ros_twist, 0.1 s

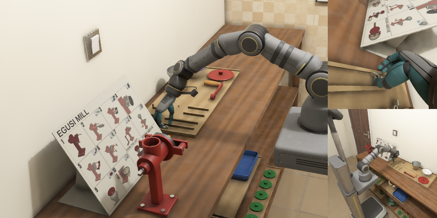R 614 57 35, 0 0 -100, 54 84 1, 25, tips 12 21 105, 18 58 105, 3 59 105. Base. Camera -59 1409 909, 39 -79 -47, -91 -41 -8

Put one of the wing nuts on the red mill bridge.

twist: {linear: {x: 0.003, y: -0.003, z: -0.004}, angular: {x: 0.00, y: 0.00, z: 0.50}}
gripper: {position: 0.015}
thumb: {thumb_x: 0.000, thumb_y: 0.011, thumb_z: 0.000}
index: {index_x: 0.000, index_y: -0.011, index_z: 0.000}
middle: {middle_x: 0.000, middle_y: -0.016, middle_z: 0.000}
cmd_vel: {linear: {x: 0.000, y: 0.000}, angular: {z: 0.00}}
